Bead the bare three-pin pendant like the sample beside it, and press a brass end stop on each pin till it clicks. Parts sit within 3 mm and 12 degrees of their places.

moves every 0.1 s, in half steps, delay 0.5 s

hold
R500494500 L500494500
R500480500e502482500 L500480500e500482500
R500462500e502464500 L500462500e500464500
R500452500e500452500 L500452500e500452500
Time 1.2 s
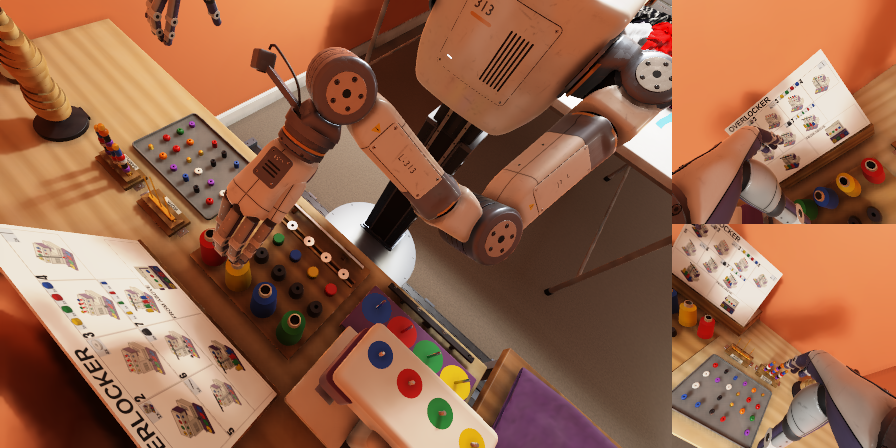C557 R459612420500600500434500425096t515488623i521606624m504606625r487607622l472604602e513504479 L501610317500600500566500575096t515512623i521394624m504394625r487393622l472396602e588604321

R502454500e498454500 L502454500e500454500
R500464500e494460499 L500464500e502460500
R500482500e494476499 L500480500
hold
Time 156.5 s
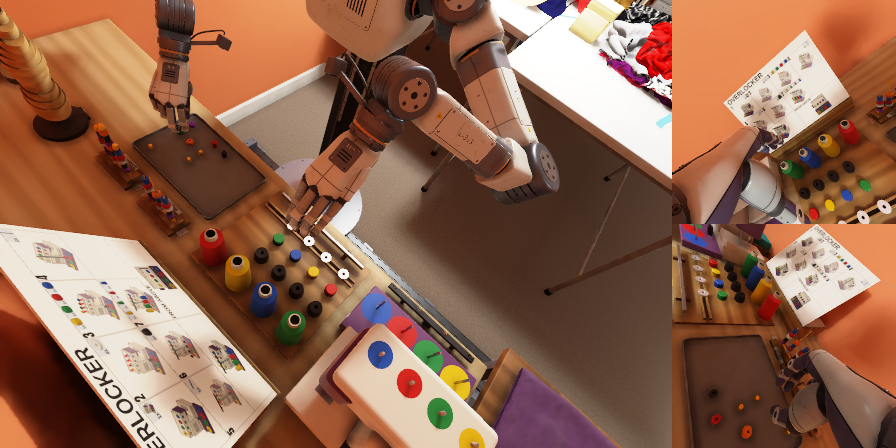C557 R449666412500600500497500400025t514527624i524567626m506567625r490540566l478539559e427618514 L525619334500600500566500575096t515512623i521394624m504394625r487393622l472396602e618604352

R496560516
R499536504
hold
R500504500
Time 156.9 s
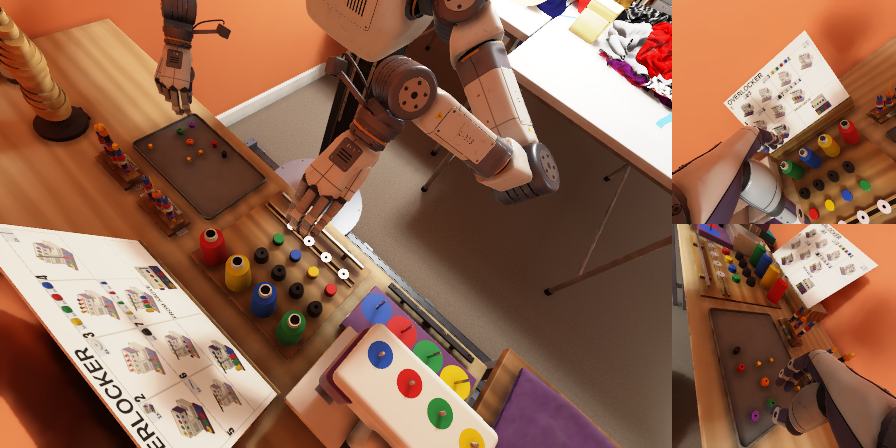C557 R445674433500600500497500400025t514527624i524567626m506567625r490540566l478539559e429608535 L525619334500600500566500575096t515512623i521394624m504394625r487393622l472396602e618604352

hold
hold
R500514498
R500530498
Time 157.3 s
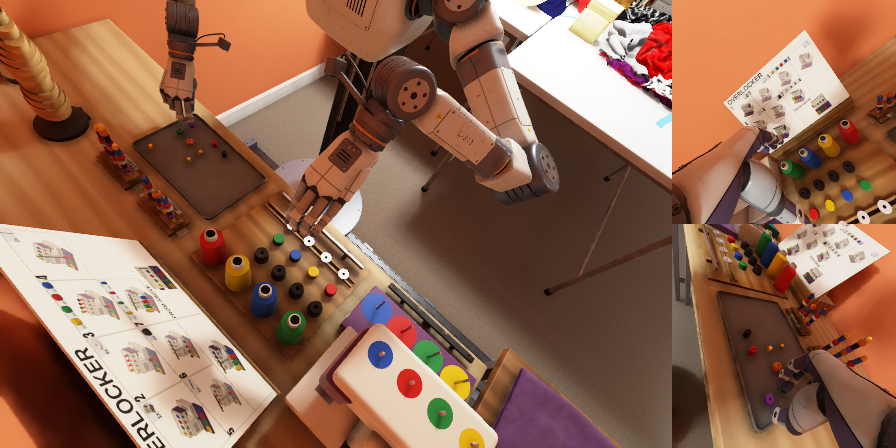C557 R444685436500600500497500400025t514527624i524567626m506567625r490540566l478539559e431610538 L525620334500600500566500575096t515512623i521394624m504394625r487393622l472396602e618604352

R502538500
R500532500
R500524500
R500516500
R500508500
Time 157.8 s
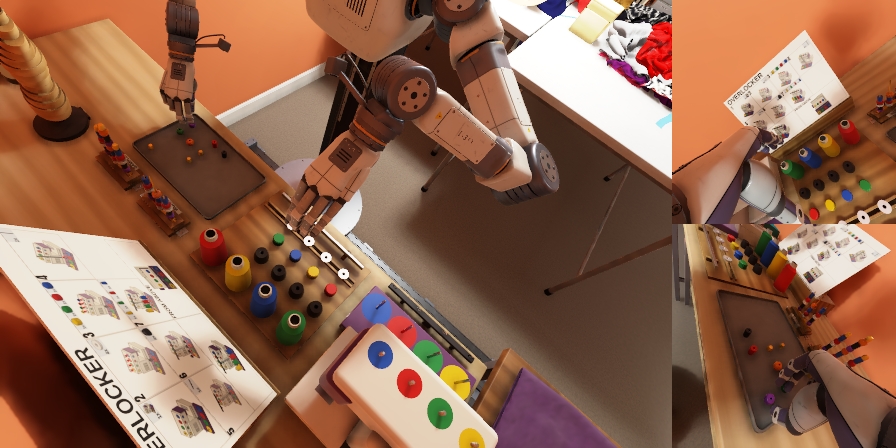C557 R444686436500600500497500400025t514527624i524567626m506567625r490540566l478539559e432610538 L525619334500600500566500575096t515512623i521394624m504394625r487393622l472396602e618604352

hold
hold
Rt501505500i500494500m500495500
hold
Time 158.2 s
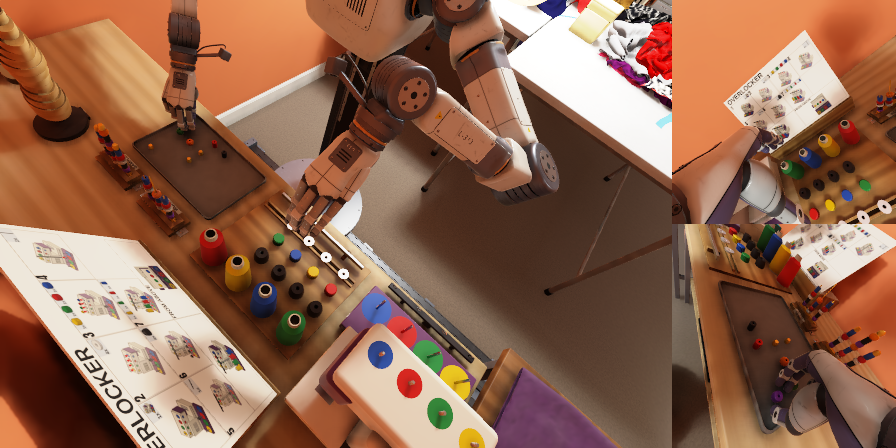C557 R444692436500600500497500400025t514527624i524567626m506567625r490540566l478539559e433614536 L525619334500600500566500575096t515512623i521394624m504394625r487393622l472396602e618604352

Rt500505500i499493500m500495500
Rt500505500i499493500m500495500
Rt500504500i500493500m500495500
Rt500499500i500497499m500495500
Rm500494500
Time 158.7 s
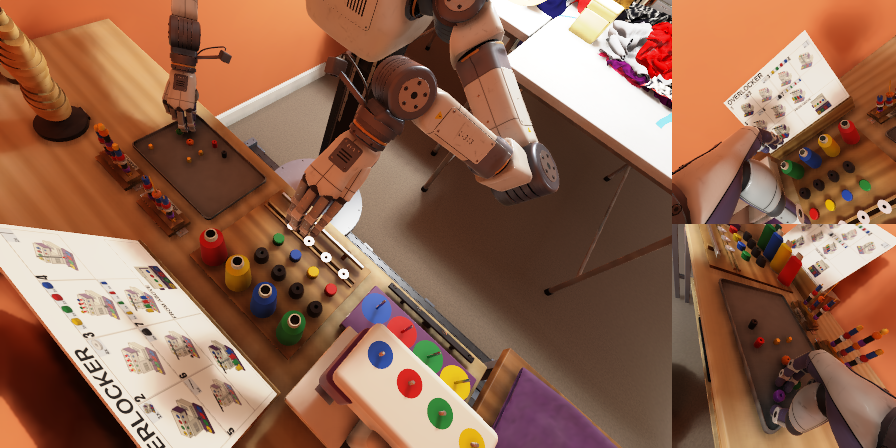C557 R444693436500600500497500400023t515528624i524566626m506566625r490540566l478539559e433614536 L525619334500600500566500575096t515512623i521394624m504394625r487393622l472396602e618604352

Rt500503499i499498499m500499499
Rt501508498i499495499m500500499r500500499
Rt501510498i499494499m500499499r500500497l501500497
Rt501508498
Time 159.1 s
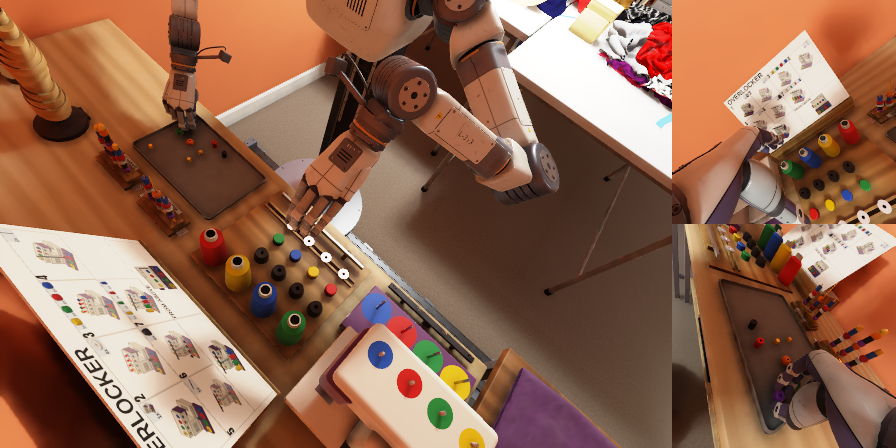C557 R444693436500600500497500400011t515533625i524558627m506559626r490540566l478539559e433614536 L525619334500600500566500575096t515512623i521394624m504394625r487393622l472396602e618604352

Rt501506499r500500497
R500494500t502507498m500497498r500500497l500500498
R500482500l500501498
R500458498t502508498r500501498l500501498
